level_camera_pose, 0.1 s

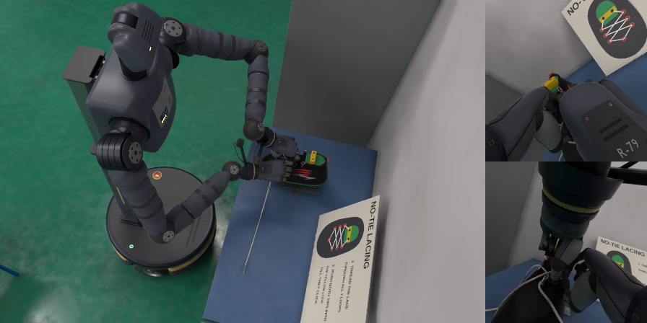R 222 1524 823, 66 70 28, 75 -63 -18, 0, tips 18 38 106, 21 51 108, 7 44 65, -9 41 58, -21 41 52. L 220 1518 848, 17 98 2, -98 17 11, 0, tips 17 -34 107, 19 -53 108, 6 -45 63, -10 -43 56, -22 -42 51. Base. Camera 1637, 3 87 49, 100 -4 0
R555881456566570528575437482000t500500500i500500500m500500500r500500500l500500500 L555879462517598502402517511000t500500500i500500500m500500500r500500500l500500500 B500500500

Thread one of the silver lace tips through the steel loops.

Rt501507496i500491495m500500499r499500499 L555880462517598502402517511005t500504500i499493500m500500502r500501502l501501501
